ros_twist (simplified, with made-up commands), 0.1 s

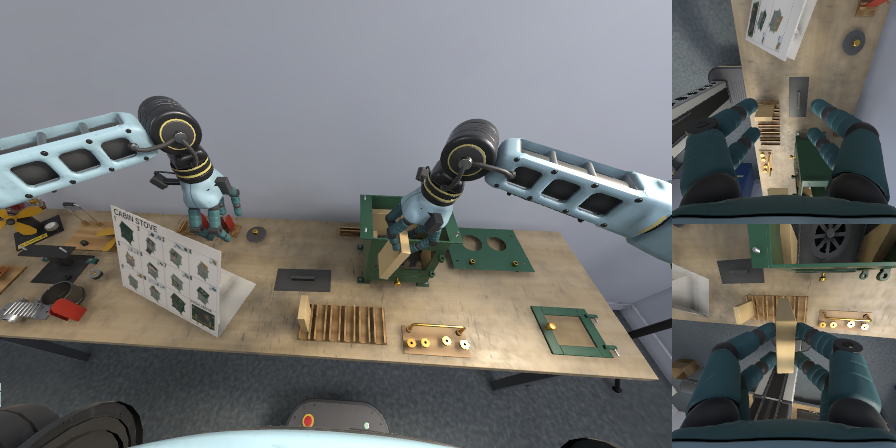R 437 -116 380, 1 21 -98, 1 -98 -21, 14, tips 19 -13 130, 19 17 131, -19 16 131, -19 -14 130. L 454 269 386, 0 0 -100, 100 0 0, 55, tips 18 36 131, 19 -35 131, -19 -36 131, -19 36 131. Base. Camera 131 5 786, 64 4 -77, 6 -100 0

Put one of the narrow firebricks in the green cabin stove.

right_twist: {linear: {x: 0.132, y: -0.161, z: 0.105}, angular: {x: 0.18, y: 0.02, z: 0.01}}
right_gripper: {position: 0.000}
right_thumb: {thumb_x: 0.000, thumb_y: 0.000, thumb_z: 0.000}
right_index: {index_x: 0.000, index_y: 0.000, index_z: 0.000}
right_middle: {middle_x: 0.000, middle_y: 0.000, middle_z: 0.000}
right_ring: {ring_x: 0.000, ring_y: 0.000, ring_z: 0.000}
left_twist: {linear: {x: 0.000, y: 0.000, z: 0.000}, angular: {x: 0.00, y: 0.00, z: 0.00}}
left_gripper: {position: 0.054}
left_thumb: {thumb_x: 0.000, thumb_y: 0.000, thumb_z: 0.000}
left_index: {index_x: 0.000, index_y: 0.000, index_z: 0.000}
left_middle: {middle_x: 0.000, middle_y: 0.000, middle_z: 0.000}
left_ring: {ring_x: 0.000, ring_y: 0.000, ring_z: 0.000}
cmd_vel: {linear: {x: 0.000, y: 0.000}, angular: {z: 0.00}}
